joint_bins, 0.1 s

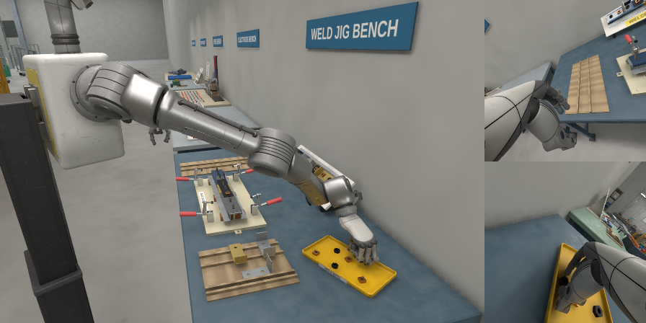R joints 52 47 -89 52 60 -73 137, 639 -574 2, 0 0 -100, -26 -97 0, 13, tips 16 30 122, 18 72 123, 7 47 80, -11 43 71. L joints -9 82 -20 122 35 -45 57, 492 501 186, 0 0 -100, -100 -8 0, 50, tips 13 -18 134, 26 -83 136, 7 -84 136, -11 -44 71. Torso joints 915. Base. Camera -136 -964 649, 58 73 -36, 77 -63 -3

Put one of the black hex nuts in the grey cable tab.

128 128 128 128 128 128 128 28 128 129 128 128 126 128 128 128 128 128 128 128 128 128 128 128 128 128 128 122 128 128 128 128 128 128 128 128 128 128 128 128 128 128 128 128
